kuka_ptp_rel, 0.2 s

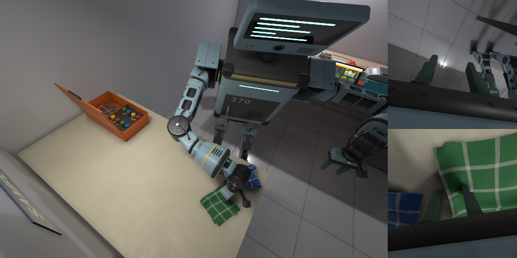R joints 89 15 -86 81 68 -86 18, 502 -43 15, 0 -2 -100, 75 -66 1, 37. L joints 79 84 -61 129 -93 93 34, 336 389 150, -6 2 -100, -18 -98 0, 54. Torso joints 448. Base. Camera 851 -185 831, -66 -8 -74, -19 98 6

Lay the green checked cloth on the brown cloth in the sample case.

R: PTP_REL {A1 -0.12, A2 0.38, A3 0.06, A4 0.60, A5 -0.19, A6 0.29, A7 0.17}
R: GRIP(32.9)
L: PTP_REL {A1 0.02, A2 -0.07, A3 0.01, A4 0.00, A5 -0.01, A6 0.06, A7 0.07}
